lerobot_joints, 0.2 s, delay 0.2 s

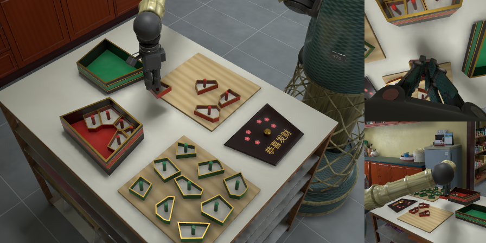R joints 134 64 44 102 -73 -82 66, 700 -471 142, -1 0 -100, -59 -81 1, 11. Torso joints 568. Base. Camera 1444 212 1049, -54 -40 -74, -60 80 0
{"j1.pos": 134.4, "j2.pos": 63.5, "j3.pos": 43.7, "j4.pos": 102.1, "j5.pos": -72.9, "j6.pos": -82.0, "j7.pos": 65.6, "grip.pos": 9, "t1.pos": 567.6, "forward.pos": 0.0, "left.pos": 0.0, "turn_left.pos": 0.0}

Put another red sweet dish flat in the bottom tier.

{"j1.pos": 129.8, "j2.pos": 61.5, "j3.pos": 47.1, "j4.pos": 95.5, "j5.pos": -72.8, "j6.pos": -82.7, "j7.pos": 30.2, "grip.pos": 0, "t1.pos": 568.0, "forward.pos": 0.1, "left.pos": 0.0, "turn_left.pos": 0.0}
